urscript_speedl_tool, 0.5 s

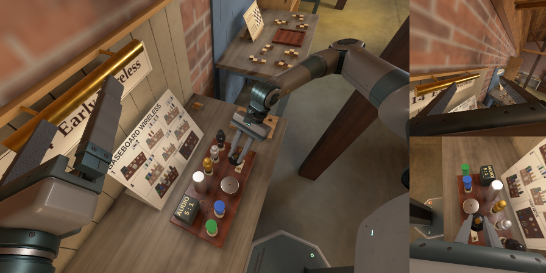R 74 641 368, -34 87 -36, -73 0 69, 31. L -194 183 189, -13 7 99, 90 -40 15, 128. Base. Camera 800, -6 81 59, 100 7 0

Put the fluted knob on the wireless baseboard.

speedl(in_tool([0.065, -0.043, 0.115, 0.19, 0.01, -0.33]), a=5) # right
rq_move(213) # right
speedl(in_tool([0.000, -0.002, -0.001, 0.00, 0.00, 0.00]), a=5) # left
rq_move(0) # left
set_base([0.000, 0.000, 0.000])
